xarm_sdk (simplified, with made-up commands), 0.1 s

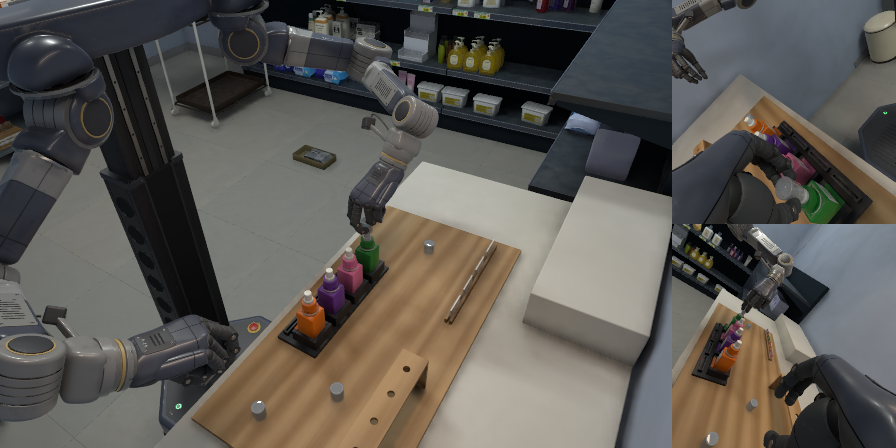R 465 -347 231, 12 32 -94, 32 88 34, 36, tips 15 22 124, 24 72 125, 6 72 125, -10 40 66, -22 40 59. L 449 110 157, -1 0 -100, 27 96 0, 15, tips 16 -31 124, 24 -62 125, 6 -61 124, -10 -42 58, -21 -41 52. Base. Camera 859 -578 803, -45 63 -63, 84 55 -5
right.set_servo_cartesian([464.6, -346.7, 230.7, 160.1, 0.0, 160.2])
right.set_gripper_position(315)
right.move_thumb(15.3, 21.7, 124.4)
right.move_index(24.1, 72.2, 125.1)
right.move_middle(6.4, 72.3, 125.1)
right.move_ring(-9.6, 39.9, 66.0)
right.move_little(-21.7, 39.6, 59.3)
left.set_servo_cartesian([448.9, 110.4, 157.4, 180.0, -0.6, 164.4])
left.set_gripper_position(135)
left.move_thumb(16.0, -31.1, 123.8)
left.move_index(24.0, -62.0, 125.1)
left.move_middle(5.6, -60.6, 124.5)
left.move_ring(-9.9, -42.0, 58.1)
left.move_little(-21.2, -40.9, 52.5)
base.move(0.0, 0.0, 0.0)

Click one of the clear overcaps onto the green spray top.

right.set_servo_cartesian([465.0, -346.6, 230.6, 160.1, 0.0, 160.2])
right.set_gripper_position(314)
right.move_thumb(15.2, 21.8, 124.4)
right.move_middle(6.3, 72.4, 125.1)
right.move_ring(-9.7, 39.8, 65.9)
right.move_little(-21.3, 39.5, 58.7)
left.set_servo_cartesian([449.1, 110.0, 141.9, 180.0, -0.9, 163.9])
left.set_gripper_position(2)
left.move_thumb(19.0, -61.1, 111.8)
left.move_index(21.0, -46.0, 119.1)
left.move_middle(5.6, -46.6, 118.5)
left.move_ring(-9.9, -42.8, 56.2)
left.move_little(-21.2, -41.9, 51.5)
base.move(0.0, 0.1, 0.0)
